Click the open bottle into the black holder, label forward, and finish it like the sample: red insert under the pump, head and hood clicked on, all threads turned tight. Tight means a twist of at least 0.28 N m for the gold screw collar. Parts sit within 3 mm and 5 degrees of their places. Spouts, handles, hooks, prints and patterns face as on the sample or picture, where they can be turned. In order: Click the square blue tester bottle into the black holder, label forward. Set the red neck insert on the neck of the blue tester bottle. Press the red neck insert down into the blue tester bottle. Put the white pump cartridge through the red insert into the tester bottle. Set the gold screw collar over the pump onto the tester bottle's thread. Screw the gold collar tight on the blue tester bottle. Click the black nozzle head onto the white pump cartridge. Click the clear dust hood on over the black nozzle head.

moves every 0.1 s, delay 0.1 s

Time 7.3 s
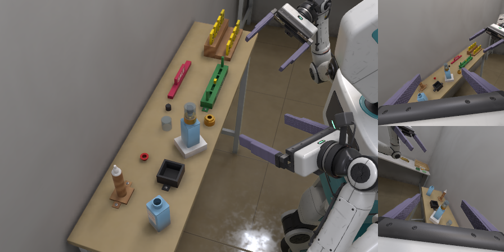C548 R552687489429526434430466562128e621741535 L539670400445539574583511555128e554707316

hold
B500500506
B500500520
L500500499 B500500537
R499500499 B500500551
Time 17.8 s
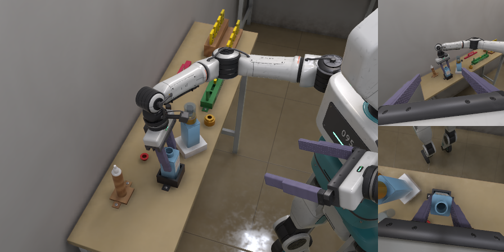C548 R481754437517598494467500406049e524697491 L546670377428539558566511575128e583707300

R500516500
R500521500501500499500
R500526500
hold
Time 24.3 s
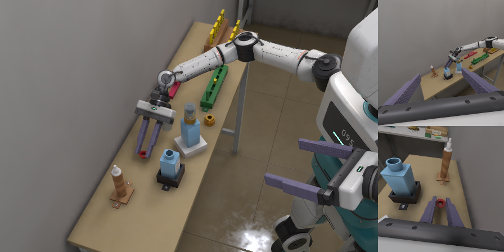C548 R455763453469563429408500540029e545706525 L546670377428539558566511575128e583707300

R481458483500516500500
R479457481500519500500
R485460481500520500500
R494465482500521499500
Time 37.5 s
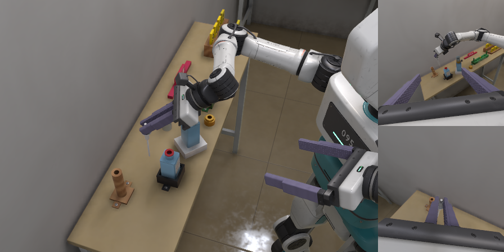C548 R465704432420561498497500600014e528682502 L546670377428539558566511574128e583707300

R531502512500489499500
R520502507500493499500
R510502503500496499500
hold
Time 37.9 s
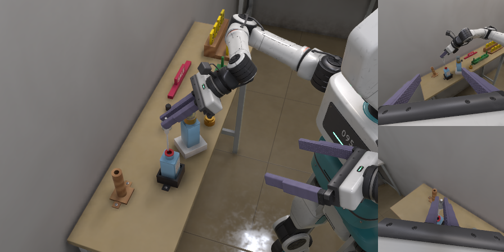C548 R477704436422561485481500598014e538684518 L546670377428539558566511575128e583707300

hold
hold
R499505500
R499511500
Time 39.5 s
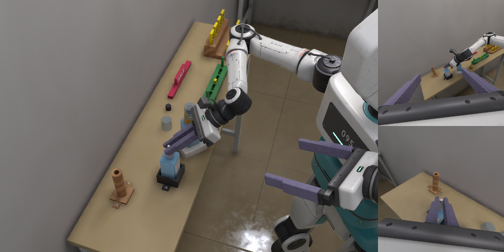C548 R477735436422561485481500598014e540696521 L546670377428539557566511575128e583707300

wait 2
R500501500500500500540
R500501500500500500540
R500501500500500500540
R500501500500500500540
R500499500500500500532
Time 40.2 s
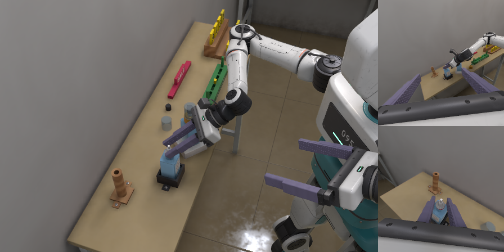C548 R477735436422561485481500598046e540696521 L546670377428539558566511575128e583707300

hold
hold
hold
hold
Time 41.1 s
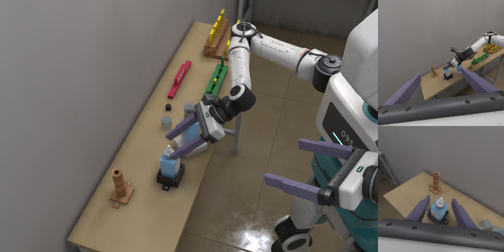C548 R481732437423562484479500598067e540695522 L546670377428539558566511575128e583707300

R519463518504479491500
R517460523506473489500
R519465530507469488500
R521474536507468488500
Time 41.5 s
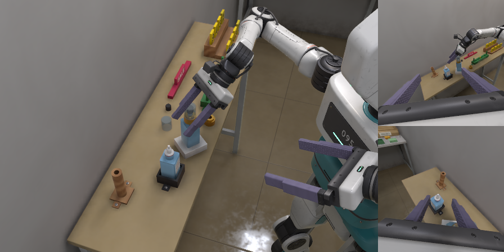C548 R489715446441573466448499586067e554688534 L546670377428539558566511574128e583707300

R521484538508471490500
R520492536508475492500
R516498530507481494500
R512502524506486496500
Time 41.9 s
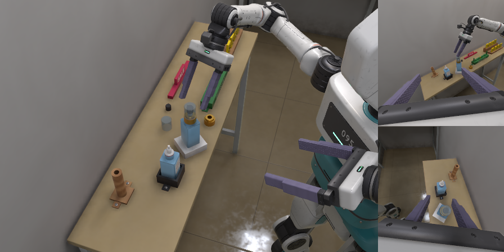C548 R499709463470585455417500556067e565687541 L546670377428539558566511575128e583707300

R513507526507484496500
R516512533509479496500
R518522538513473496500
R519533540515467497500
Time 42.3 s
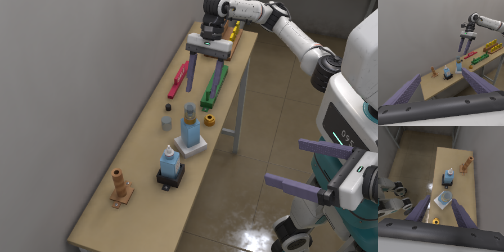C548 R505713474485590459405500532067e567688541 L546670377428539558566511575128e583707300

R516543536516465498500
R512549530516467500500
R509552524515469502500
R507553520514470503500
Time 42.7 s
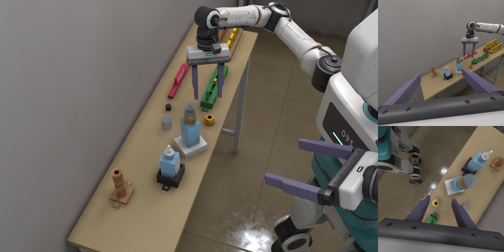C548 R511732489503598479402500482067e569689542 L546670377428539558566511575128e583707300

R505549517512472504500
R503543514510476505500
R502533510507482505500
R501522507505488503500
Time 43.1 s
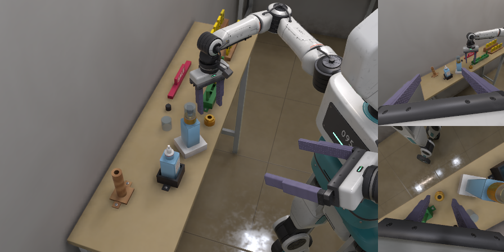C548 R514752496502600497416500446067e571690543 L546670377428539558566511575128e583707300

R501510504503494502500
hold
R500500500
hold
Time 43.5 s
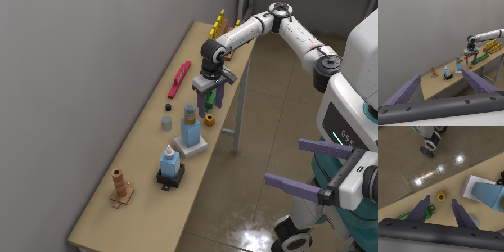C548 R514757497500600500421500439067e573690544 L546670377428539558566511575128e583707300

hold
R500507500
R500515500
R500522500
R499525499499500500500
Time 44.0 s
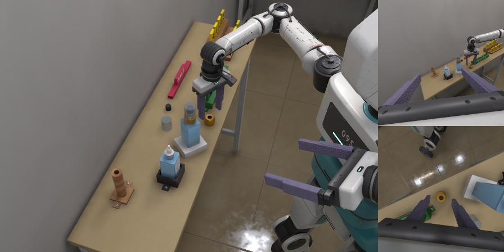C548 R514760497500600500421500439067e573690544 L546670377428539558566511575128e583707300

R499523499
R500518500
R500510500
hold
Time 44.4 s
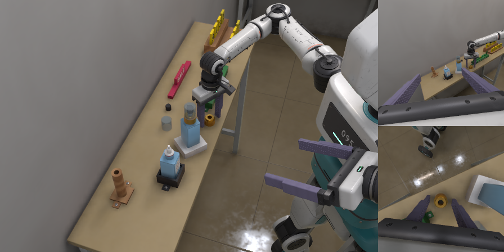C548 R514769497500600500421500439067e572691543 L546670377428539557566511575128e583707300

hold
R500500500
R500500500500500500469
hold
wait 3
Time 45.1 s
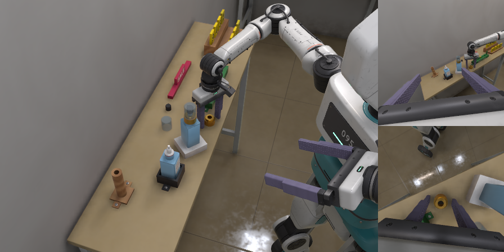C548 R514770497500600500421500439048e572691543 L546670377428539558566511575128e583707300

hold
hold
hold
R501492500
R502482498500498500500
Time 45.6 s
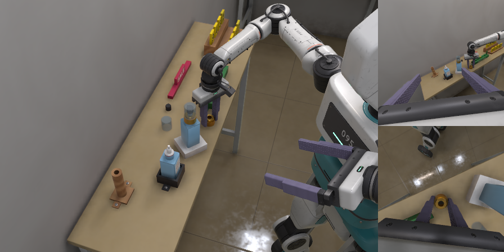C548 R514770497500600500421500439040e572691543 L546670377428539557566511575128e583707300

R507470494500495500500
R512462490500492500500
R518457485500489499500
R521455481500486499500
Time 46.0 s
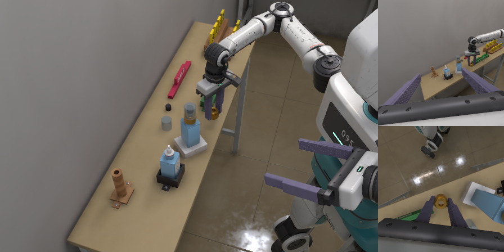C548 R519753493500600500428499430040e574690544 L546670377428539558566511575128e583707300

R519456476500484499500
R514458471500483499500
R505465463500481499500
R496473456500481499500
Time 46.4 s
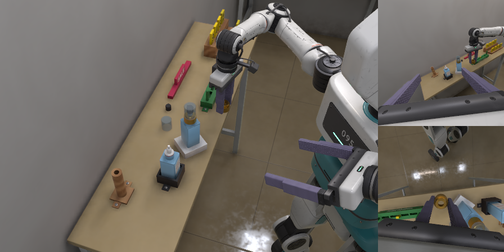C548 R525735480500600500449500414040e564690540 L546670377428539557566511575128e583707300

R486482452500482500500e448498467 Le500500500
R480490451500483500500e451496462
R475496451500484500500e457495461
R471499453499484500500e465488462
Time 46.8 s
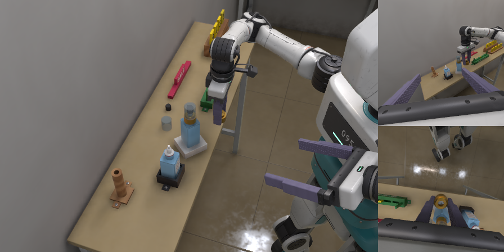C548 R516730459501600501473501404040e542688524 L546670377428539557566511575128e583707300

R466499457499484501500e472484464
R462498461499484501500e477482465
R457498468499484501500e480485464
R452497474499484501500
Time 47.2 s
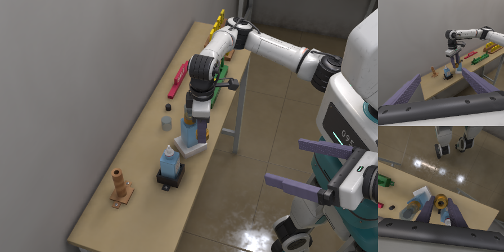C548 R500729442502600501497501400040e531681507 L546670377428539557566511575128e583707300

R452497483499485502500
R456497491500487502500
R467498496500491501500
R478498499500495501500
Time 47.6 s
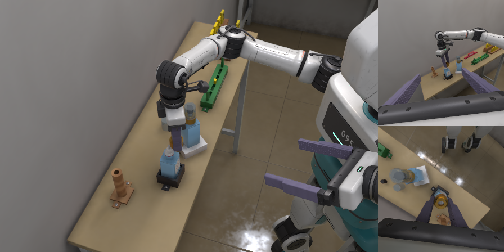C548 R483728437502600501516500401040e526680494 L546670377428539557566511575128e583707300

R488499501
R496500501499499501500
hold
hold
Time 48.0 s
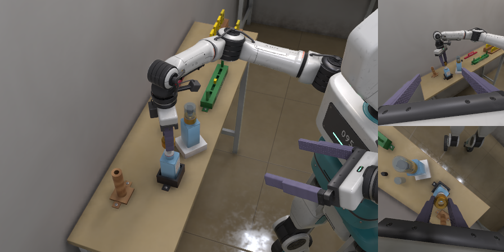C548 R480727437501600500519500402040e525679493 L546670377428539557566511575128e583707300

R500505500
R500511500
R500516500
R500519500
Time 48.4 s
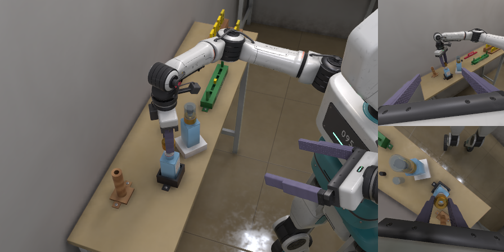C548 R480732437501600500519500402040e525682494 L546670377428539558566511575128e583707300

R500520500
R500520501
R500515500
R500511500500502500500
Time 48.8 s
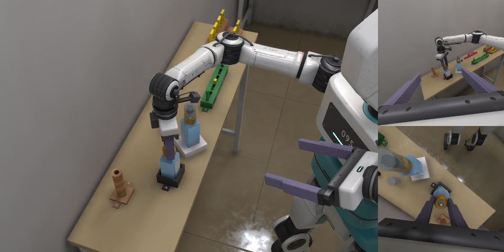C548 R480739437501600500519500402040e525685495 L546670377428539558566511575128e583707300

R500505500500511500500
R500503500500523500500
R500503500500537500500
R500503500500548500500
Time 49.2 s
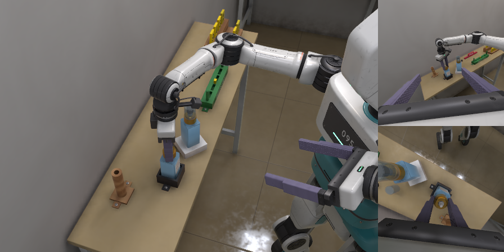C548 R480740437500600500486500401040e525686495 L546670377428539558566511575128e583707300

R500503500500553500500
R500503500500554500500
R500503500500555499500e500498500
R500503500500555499500
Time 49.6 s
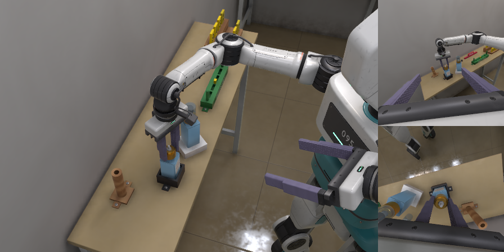C548 R480741437500600500425500434040e525686495 L546670377428539558566511575128e583707300

R500503500500554500500
R500503500500554500500
R500502500500554499500
R500502500500554499500
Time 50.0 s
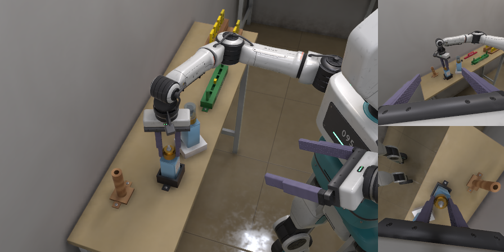C548 R479741437500600500402500519040e525685495 L546670377428539557566511575128e583707300

R500502500500554500500
R500502500499554500500
R500502500499554500500e501496502
R500502500500554500500
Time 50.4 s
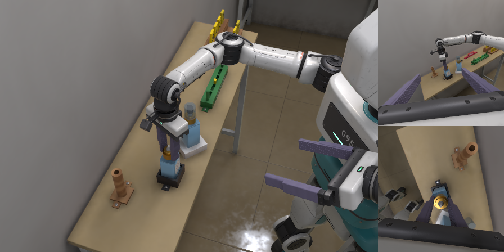C548 R479741437499600500438500578040e525685495 L546670377428539557566511575128e583707300

R500502500500555499500
R500502500499555499500
R500502500500554500500
R500501500500554500500
